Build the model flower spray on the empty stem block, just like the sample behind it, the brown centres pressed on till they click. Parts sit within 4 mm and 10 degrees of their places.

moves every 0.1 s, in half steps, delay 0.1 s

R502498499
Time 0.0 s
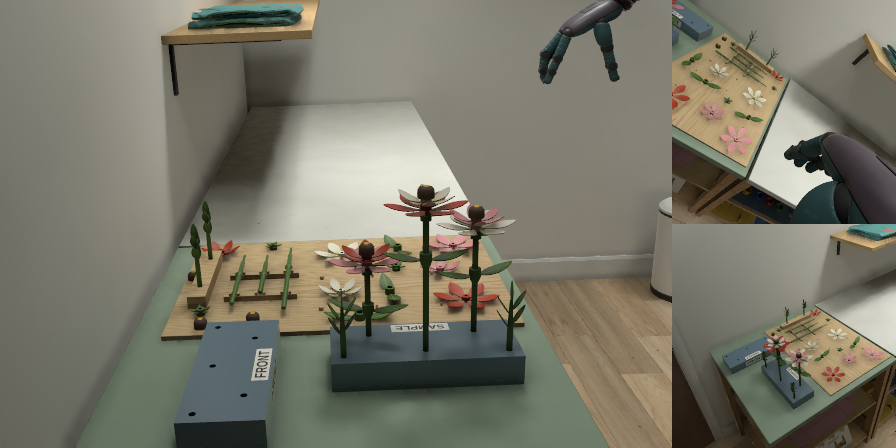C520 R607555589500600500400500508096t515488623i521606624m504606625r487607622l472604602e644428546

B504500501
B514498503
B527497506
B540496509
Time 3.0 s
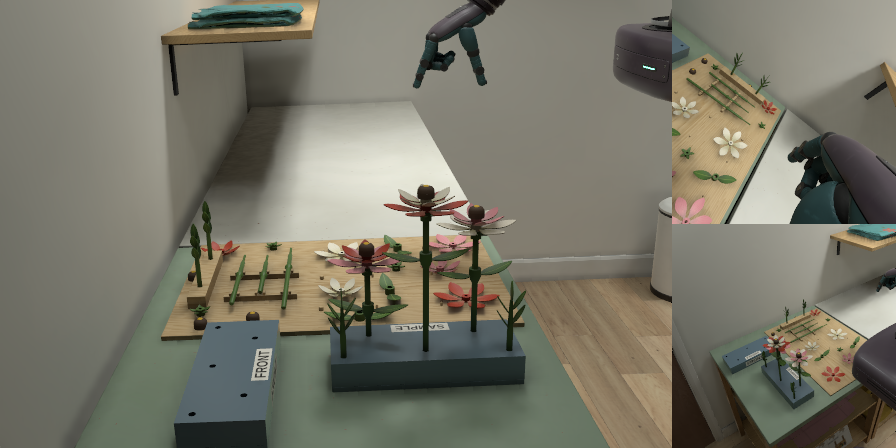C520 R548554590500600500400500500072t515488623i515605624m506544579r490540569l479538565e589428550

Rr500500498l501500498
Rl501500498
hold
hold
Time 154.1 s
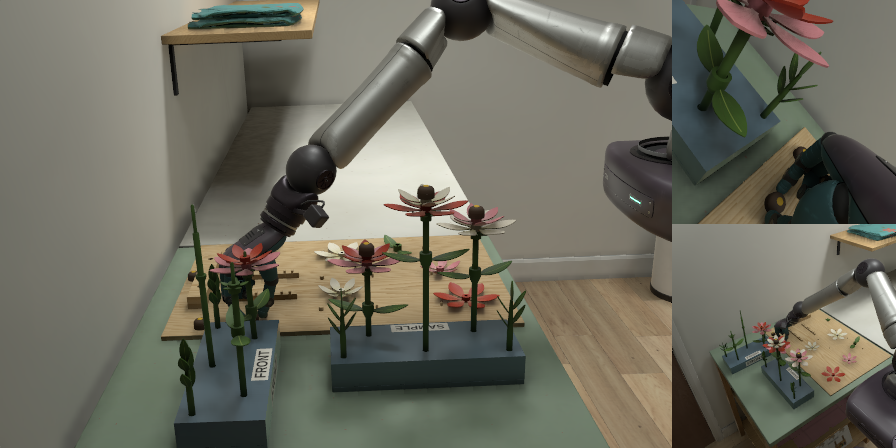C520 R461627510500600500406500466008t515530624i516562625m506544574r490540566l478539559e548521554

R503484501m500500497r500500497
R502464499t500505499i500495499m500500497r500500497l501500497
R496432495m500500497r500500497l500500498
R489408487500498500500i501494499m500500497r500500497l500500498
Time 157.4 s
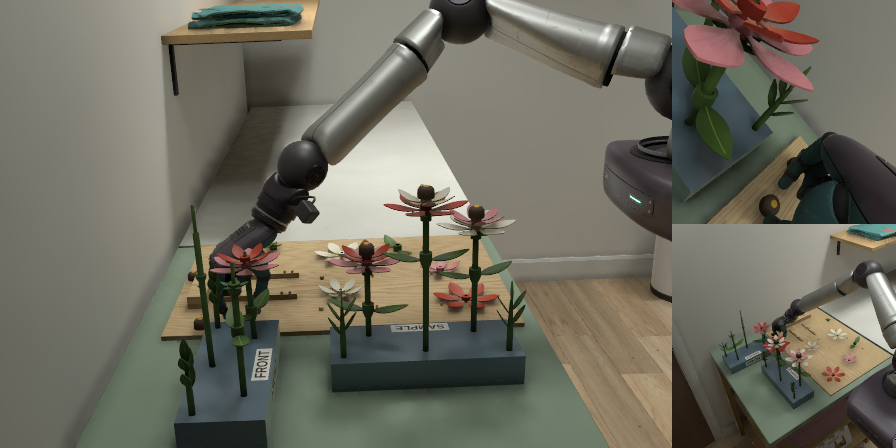C520 R458626509499600500406499466016t515525624i515568625m507544574r490541566l479539560e547523553

hold
hold
Rt500507500i500494500
Rt500503500i500496500
Rt501507499i501494499m500500498r500500498l500500498
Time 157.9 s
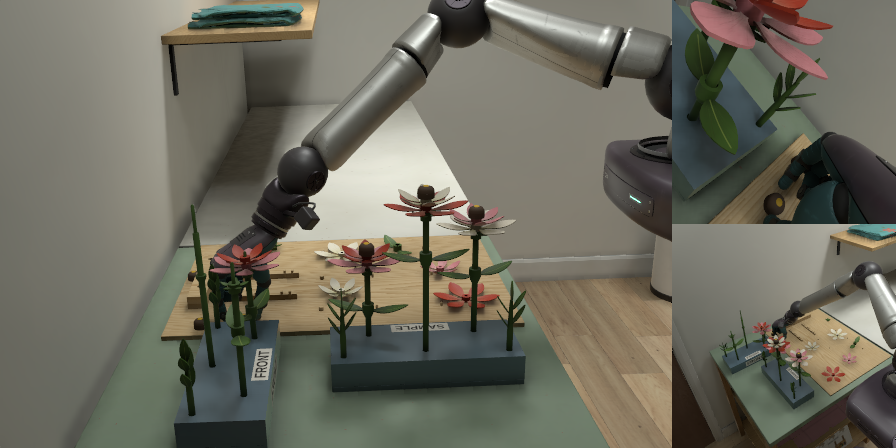C520 R458627509500600500406500466012t515528624i515566626m507544574r490541566l479539560e547523553

Rt500504500i501495500m499500500r500499500l500500499
Rl500500501
Rt500501500i500498500l500500501
Rt500505498i500495498m500500498r500501498l500500498
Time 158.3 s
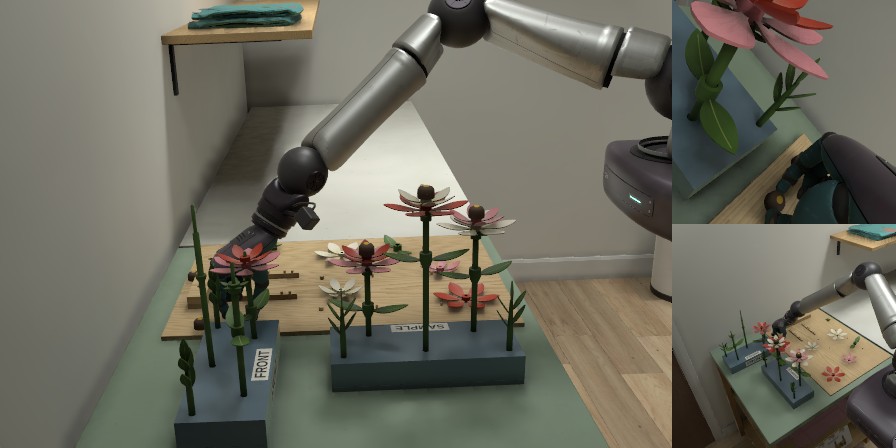C520 R458627509500600500406500466008t515531625i516563626m506543574r490540566l479539560e547523553

Rm500500497r500500497l501500497
R502498499t501509498i501492498
R502484499m500500497r500500497l501501497
R502464499m500500497r500500497
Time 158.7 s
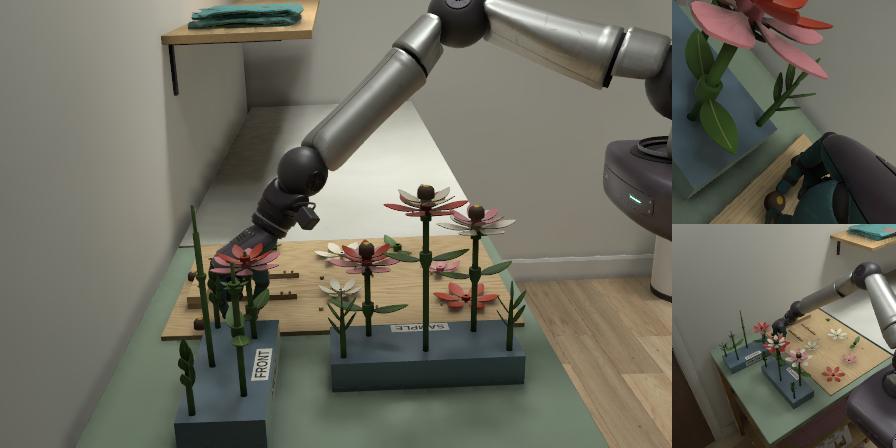C520 R458627509500600500406500466007t515531624i515562625m506544571r491540563l479539557e547523553

R496434495m500500497l500500498
R491406488m500500497r500500497l500500498e517468511
R483382477500498500500
R475368469500496500500t500507498m500500497l500501498
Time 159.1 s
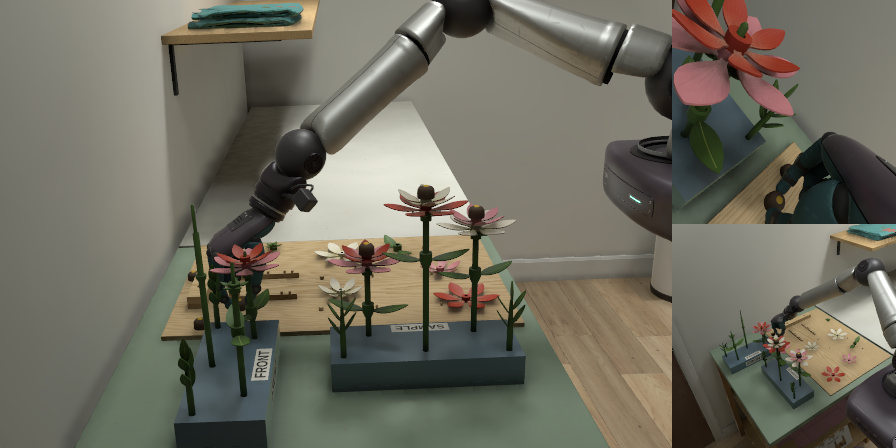C520 R457616507499600500406499466006t515532624i515562626m506544567r491540560l479540554e550517555

R469358463500494500500r499501499
R470356460500494500500
R473356457500494500500e502472476
R479362450500492500500m500501499r500501499l500501499
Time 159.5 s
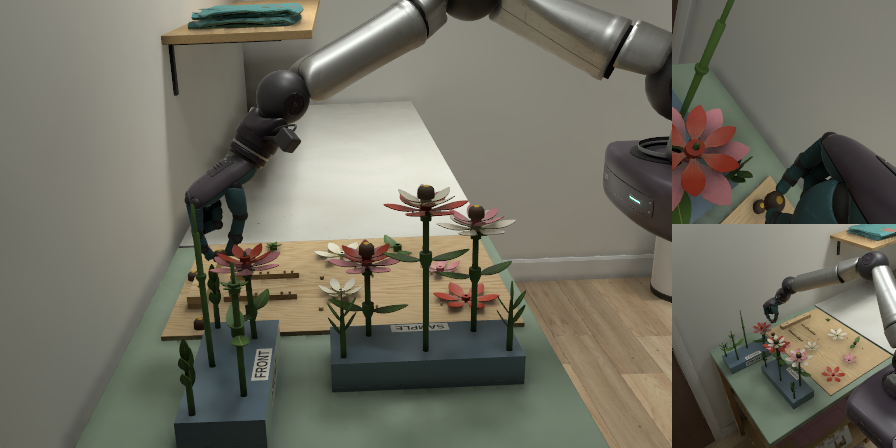C520 R451592501499600500407500463007t515532624i515562626m506544565r490541559l479540553e551511552

R504386437500490500500
R531422424500488500500
R561480423500488500500
R571528434500490500500
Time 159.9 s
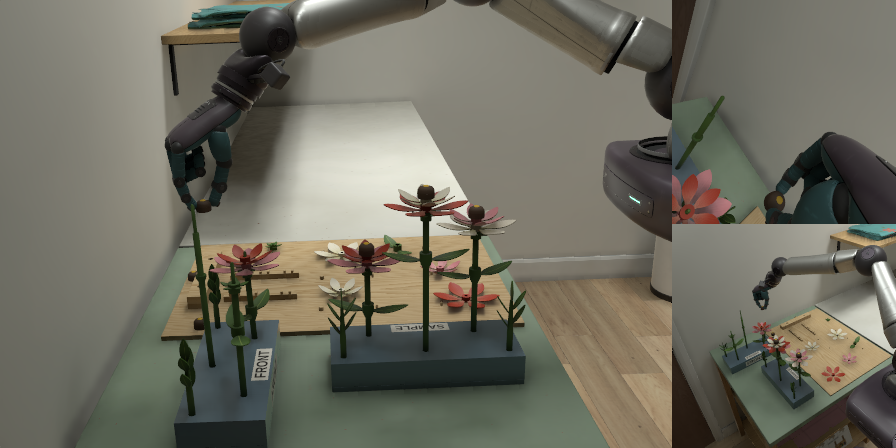C520 R452574490500600500409500458007t515532624i515562626m506545564r490541558l478541552e553504547

R559556458500492500500e505492502
R538556477
R518536491
hold
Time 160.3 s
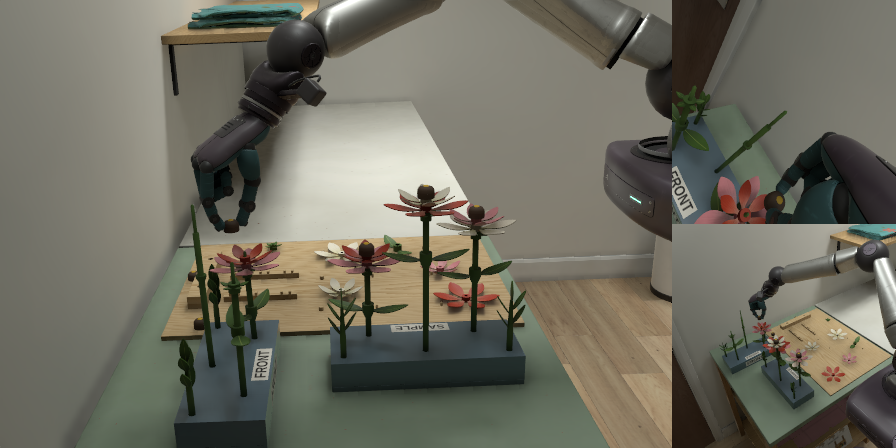C520 R461582482499600500411500454007t515532624i515562626m506545564r490541558l478541552e553503547

hold
R503500501
hold
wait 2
R504500500498500501500
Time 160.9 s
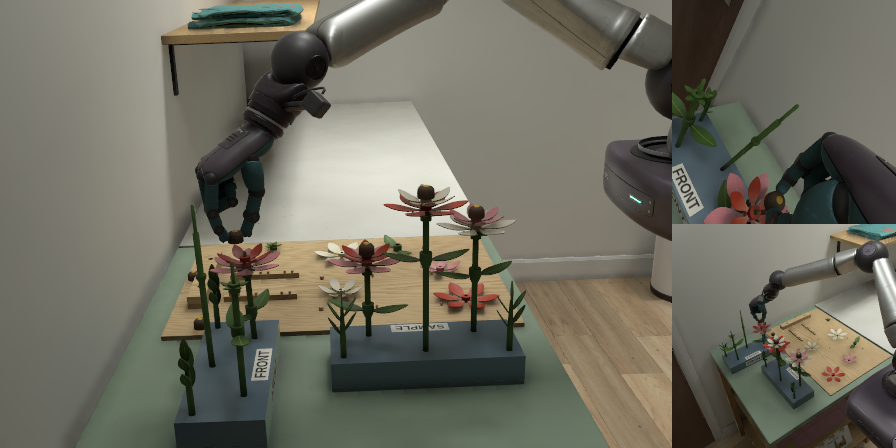C520 R462583482499600500411500454007t515532624i515562626m506545564r490541558l478541552e553503547

R509502501
R513504499
R513504501499500503500
R511506502
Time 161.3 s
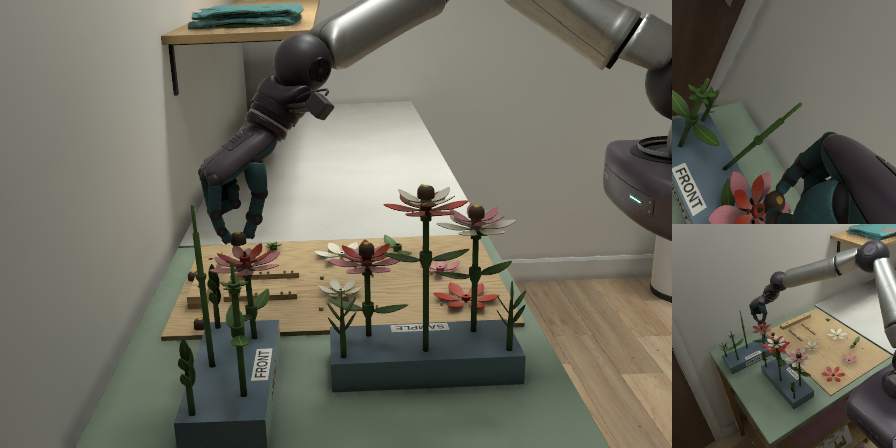C520 R463584482499600499411499454007t515532624i515562626m506545564r490541558l478541552e554502547

R511508502497500503500
R509510501t502507498r500501499
R504510500
R504512500
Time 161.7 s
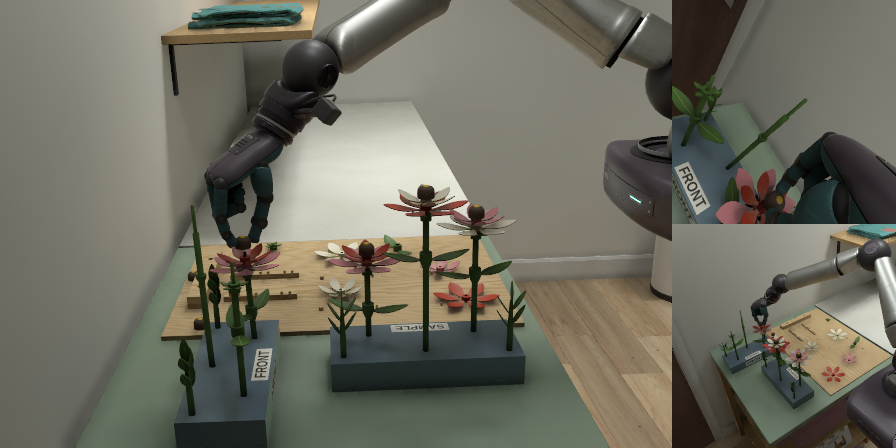C520 R464586482498600498411497454007t516532624i515562626m506545564r490542557l478541552e555502548

R502512499
R502512499
R502510499
R503508501
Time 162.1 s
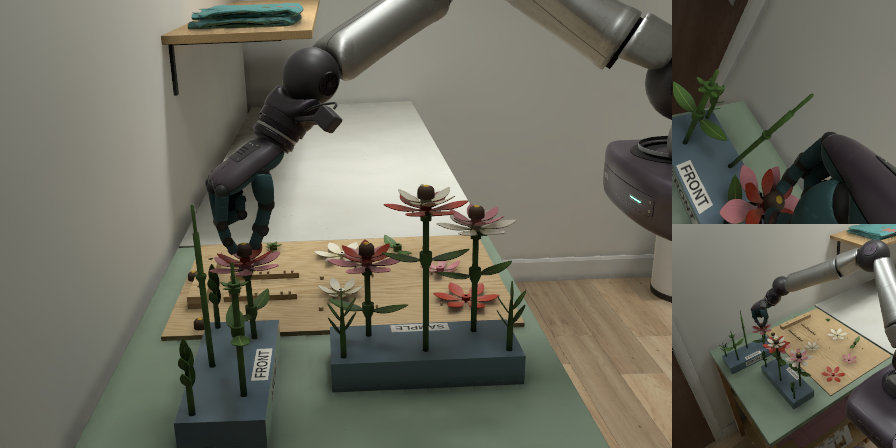C520 R464588482498600498411497454007t516532624i515562626m506545564r490542557l478541552e554502548

hold
hold
hold
R503498501t499507499
hold
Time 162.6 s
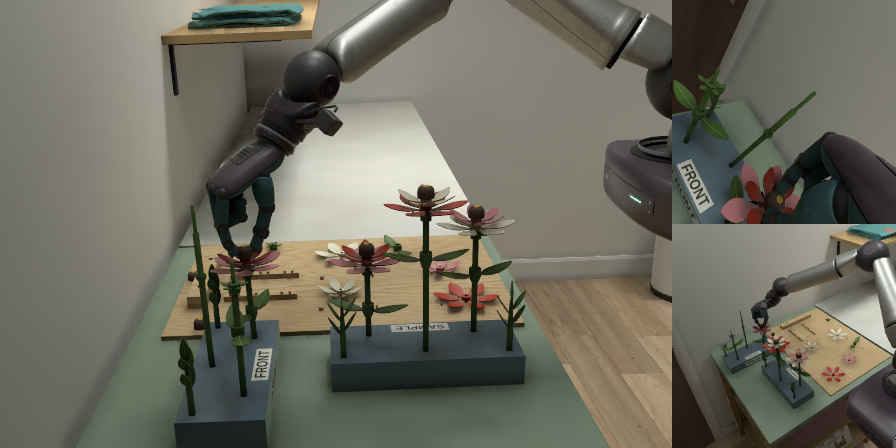C520 R464589482498600498411497454007t516532624i515562626m506545564r490542557l478541552e554503547

hold
hold
hold
hold
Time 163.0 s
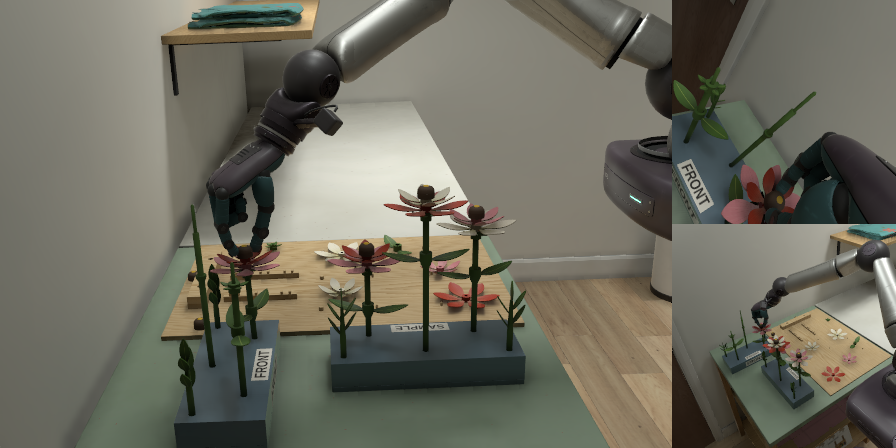C520 R464589482498600498411497454007t515532625i515562626m506545564r490542557l478541552e554502547

R504498499
R507498495502500499500
R509498495
hold
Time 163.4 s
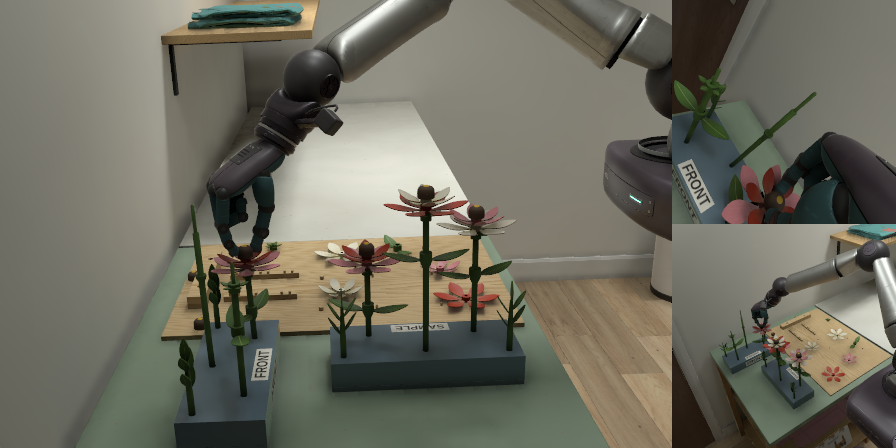C520 R465588481498600499411498454007t515532625i515562626m506545564r490542557l478541552e554502547

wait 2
Rt501506498i501494498
Rt500502500i500498500
Rt500499500i500501500
R501496502t500497500i500503500
R501490502t500495500i500505500
R501480502t500493500i500506500m500500502r500499504l500499502
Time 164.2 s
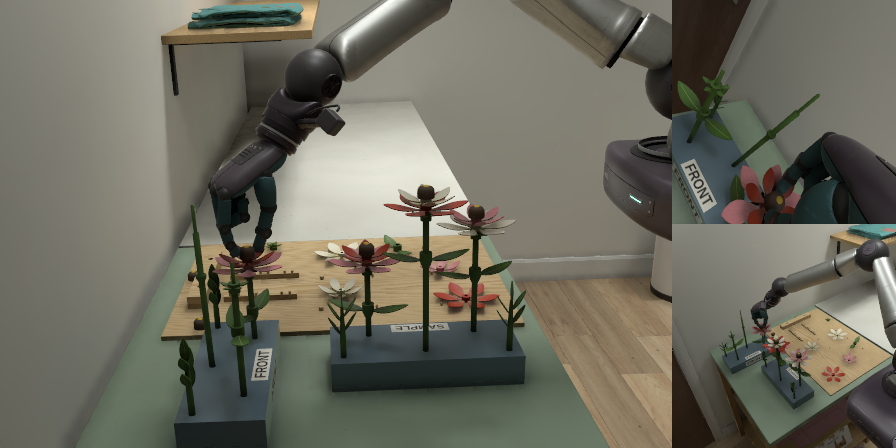C520 R465588481498600499411498454010t515530625i516564626m506545564r490542557l478541552e554502547

R503456501t500496500i500504500m500497505l500498505
R503428503500502500500i500501500m500499504
R509392512497504499500r500498504
R516370526496506500500m500500502l500500502e546456525
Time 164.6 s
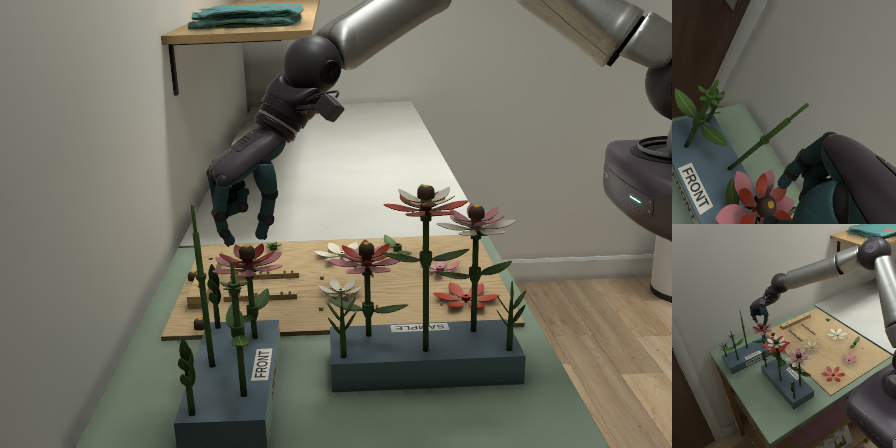C520 R465580481498600499411498454017t515525625i516569626m506543568r490541561l478539556e557497547

R538380560489514500500m500500502r500499503e570446550
R559408598485522499500t500501500m500500502r500500502l501500502e594442567
R576444627480530499500m500500502e615444576
R583468640480534497500m500500502r500500502e623452575
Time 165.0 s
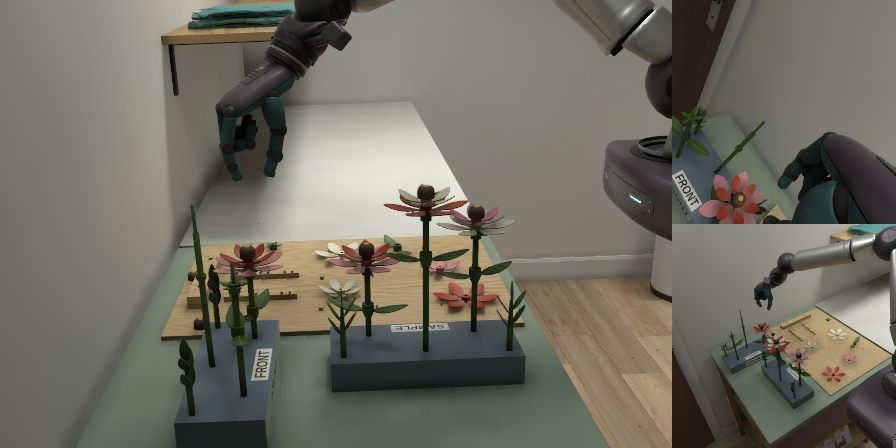C520 R472561492498600493407495463016t515525625i516569626m506543570r490540565l479539558e573487557

R586486643477536496500m500500502r500501501l500500501e625464570
R586494643477536496500m500500502e624474566
R587500644478536498500m500500502e625486564
R587500644478536498500
